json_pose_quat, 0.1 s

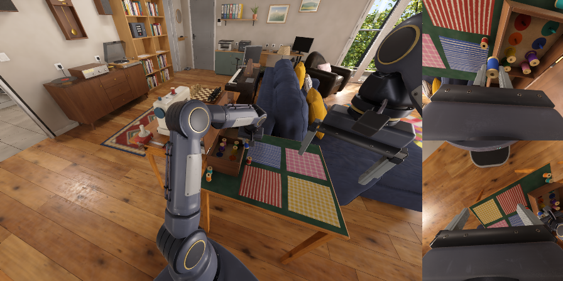R 377 10 438, 0 0 -100, 0 100 0, 110. L 576 314 189, 30 17 -94, -49 87 0, 27. Base. Head 44 40. Camera 34 60 686, 55 53 -65, 70 -72 0
{"right": {"position": [0.377, 0.010, 0.438], "rotation": [0.001, 0.000, -1.000, 0.001], "gripper": 0.110}, "left": {"position": [0.576, 0.314, 0.189], "rotation": [0.170, -0.248, 0.953, 0.045], "gripper": 0.027}, "base": [0.000, 0.000, 0.000], "head": [0.769, 0.706]}

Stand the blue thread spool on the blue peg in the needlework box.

{"right": {"rotation": [0.000, 0.000, -1.000, 0.000]}, "left": {"position": [0.546, 0.353, 0.186], "rotation": [0.169, -0.270, 0.947, 0.047], "gripper": 0.022}}
